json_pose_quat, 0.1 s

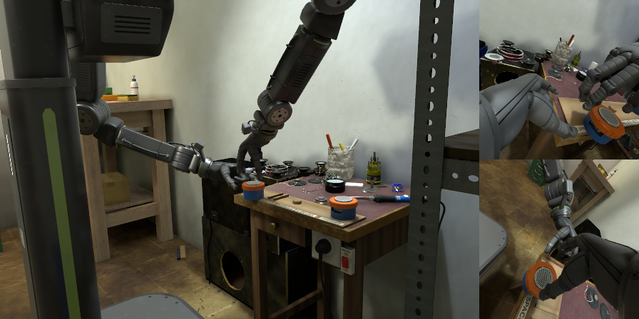R 366 -44 631, 0 0 -100, 9 100 0, 78, tips 13 -6 104, 20 84 105, 5 85 105, -9 34 56, -18 33 50. L 393 14 585, 9 -90 -44, -100 -9 0, 48, tips 13 2 105, 12 -81 106, 5 -37 62, -8 -34 55, -18 -33 49. Base. Camera -233 -819 858, 58 79 -19, 80 -60 -4
{"right": {"position": [0.366, -0.044, 0.631], "rotation": [0.000, -0.047, -0.999, 0.001], "gripper": 0.078, "thumb": [0.013, -0.006, 0.104], "index": [0.020, 0.084, 0.105], "middle": [0.005, 0.085, 0.105], "ring": [-0.009, 0.034, 0.056], "little": [-0.018, 0.033, 0.050]}, "left": {"position": [0.393, 0.014, 0.585], "rotation": [0.356, 0.626, -0.571, 0.394], "gripper": 0.048, "thumb": [0.013, 0.002, 0.105], "index": [0.012, -0.081, 0.106], "middle": [0.005, -0.037, 0.062], "ring": [-0.008, -0.034, 0.055], "little": [-0.018, -0.033, 0.049]}, "base": [0.000, 0.000, 0.000]}

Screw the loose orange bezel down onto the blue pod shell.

{"right": {"position": [0.366, -0.049, 0.631], "rotation": [0.001, 0.153, -0.988, 0.001], "thumb": [0.013, -0.006, 0.105], "little": [-0.017, 0.033, 0.051]}, "left": {"gripper": 0.049, "thumb": [0.012, 0.002, 0.105], "little": [-0.018, -0.033, 0.050]}}
